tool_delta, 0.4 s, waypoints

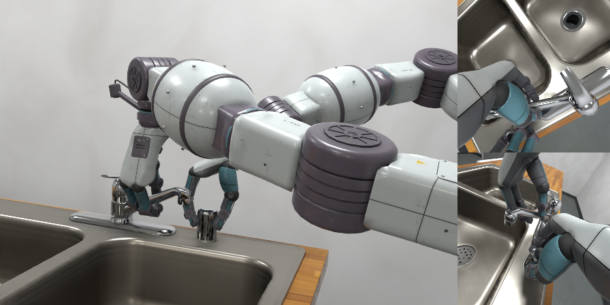R -27 317 1030, -8 98 -21, -96 -1 29, 30, tips 23 32 153, 30 80 154, 6 84 154. L -138 276 1020, 21 76 61, 25 -65 72, 14, tips 22 -41 153, 30 -77 154, 6 -73 155. Camera 362, 1 17 99, 100 -6 0

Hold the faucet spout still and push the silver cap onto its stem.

R498500500501500501501t500499500i500501500m500501500 L501500500500500500501t500501500i500499500m500499500
